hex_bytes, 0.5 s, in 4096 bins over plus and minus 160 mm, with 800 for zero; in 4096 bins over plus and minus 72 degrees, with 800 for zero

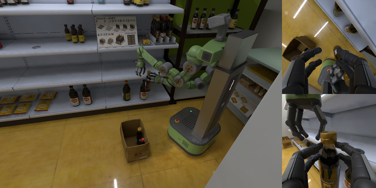R 109 837 1441, -83 2 55, 55 0 83, 24, tips 18 -20 144, 18 20 145, -18 32 146, -18 -31 146. L 17 806 1422, 0 100 0, 55 0 83, 39, tips 18 27 147, 18 -27 147, -18 -27 147, -18 28 147. Base. Camera 1489, 2 60 80, 100 -3 0

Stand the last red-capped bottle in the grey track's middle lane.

C3EC226AF74D7FD803ECD7FE7F78168007FD8178008008008007F97F25CC51AA93805800A56B19800800800800800800800800800800800800800800800
